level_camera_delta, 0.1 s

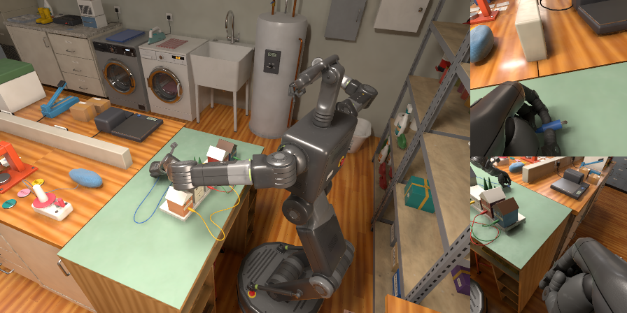R 350 733 1420, -6 91 -41, -99 0 15, 0, tips 21 44 80, 18 48 125, 6 44 74, -10 40 66, -23 39 60. L -356 981 1077, 9 88 46, 98 0 -19, 1, tips 18 -35 106, 19 -56 108, 7 -45 63, -10 -43 56, -22 -42 51. Base. Camera 1865, 1 63 78, 100 -2 0

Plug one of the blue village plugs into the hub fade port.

R500500500t500500500i500500500m500500501r500499501l500500500 L500494500500500500499t501495498i501504498m500500500r500500500l500500500 B500500500
